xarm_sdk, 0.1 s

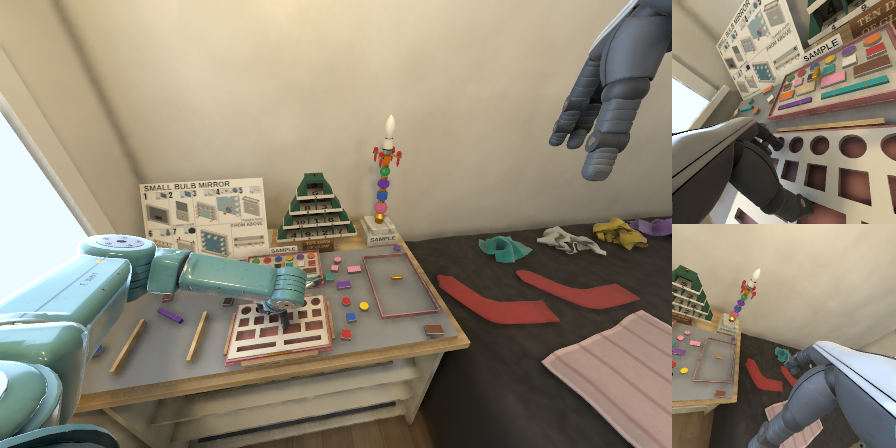R 470 -46 1298, 0 0 -100, 100 0 0, 96, tips 15 -12 123, 21 106 124, 4 106 125. L 421 389 799, 0 0 -100, -11 -99 1, 51, tips 15 -2 124, 15 -92 125, 6 -45 63. Base. Head 29 33. Camera 154 44 1361, 73 41 -54, 49 -87 0
right.set_servo_cartesian([470.4, -46.2, 1298.4, -179.8, 0.1, 90.0])
right.set_gripper_position(850)
right.move_thumb(15.0, -12.0, 123.1)
right.move_index(21.2, 105.6, 124.3)
right.move_middle(4.0, 106.3, 125.3)
left.set_servo_cartesian([420.6, 389.4, 799.0, 179.7, 0.2, -6.1])
left.set_gripper_position(450)
left.move_thumb(15.4, -2.4, 124.3)
left.move_index(15.1, -91.8, 125.4)
left.move_middle(6.5, -44.6, 63.1)
base.move(0.0, 0.0, 0.0)
head.move(29.4, 32.9)

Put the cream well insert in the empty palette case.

right.set_servo_cartesian([470.3, -46.2, 1298.4, -179.8, 0.1, 90.0])
left.set_servo_cartesian([420.6, 389.4, 799.5, 179.7, 0.2, -6.1])
left.set_gripper_position(466)
left.move_thumb(15.4, -1.1, 124.4)
left.move_index(15.0, -91.8, 125.5)
left.move_middle(6.5, -44.7, 63.1)
base.move(0.0, -0.2, 0.0)
